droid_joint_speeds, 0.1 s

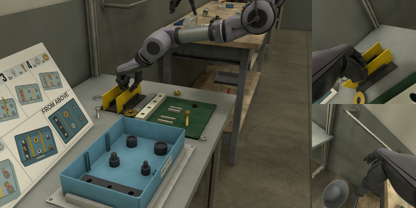R joints -13 0 127 0 -77 0, 390 -270 242, 0 0 -100, 100 0 0, 96, tips 15 -12 123, 26 105 124, 5 106 125, -16 106 122, -40 102 103. L joints -12 2 90 8 -37 -9, 409 270 52, 8 -1 -100, -99 10 -8, 2, tips 16 -42 120, 21 -58 123, 5 -58 122, -11 -40 63, -27 -37 56. Torso joints 726. Base. Camera -91 1225 513, 35 -83 -44, -92 -38 0

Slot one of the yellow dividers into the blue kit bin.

[0.00, 0.00, 0.00, 0.00, 0.00, 0.00, 0.00, 0.000, 0.000, 0.000, 0.000, 0.000, 0.000, 0.000, 0.000, 0.000, 0.000, 0.000, 0.000, 0.000, 0.000, 0.000, 0.02, -0.01, -0.08, 0.01, 0.06, -0.02, 0.77, 0.000, 0.013, 0.000, 0.000, 0.000, 0.000, 0.000, 0.000, 0.000, 0.000, 0.000, 0.000, 0.000, 0.000, 0.000, 0.000, 0.000, 0.000, 0.00]
